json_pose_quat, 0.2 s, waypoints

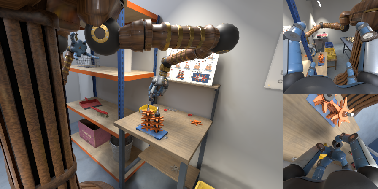R 572 -143 199, -18 17 -97, -1 99 17, 0, tips 0 23 146, 33 0 179, 0 33 179, 27 1 109. L 300 304 549, -6 -100 5, -74 7 67, 195, tips 0 110 179, 110 0 179, 0 -110 179, -110 0 179. Base. Camera -200 -653 495, 74 61 -28, 65 -76 4
{"right": {"position": [0.572, -0.143, 0.199], "rotation": [0.090, 0.011, -0.992, -0.085], "gripper": 0.000, "thumb": [0.000, 0.023, 0.146], "index": [0.033, 0.000, 0.179], "middle": [0.000, 0.033, 0.179], "ring": [0.027, 0.001, 0.109]}, "left": {"position": [0.300, 0.304, 0.549], "rotation": [0.670, 0.624, -0.296, 0.273], "gripper": 0.195, "thumb": [0.000, 0.110, 0.179], "index": [0.110, 0.000, 0.179], "middle": [0.000, -0.110, 0.179], "ring": [-0.110, 0.000, 0.179]}, "base": [0.000, 0.000, 0.000]}

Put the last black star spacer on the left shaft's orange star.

{"right": {"position": [0.547, -0.151, 0.210], "rotation": [0.102, 0.124, -0.984, -0.074], "thumb": [0.000, 0.026, 0.142], "index": [0.028, 0.003, 0.177], "middle": [0.003, 0.028, 0.178], "ring": [0.026, 0.000, 0.113]}, "left": {"position": [0.300, 0.304, 0.550], "rotation": [0.669, 0.624, -0.297, 0.273]}}
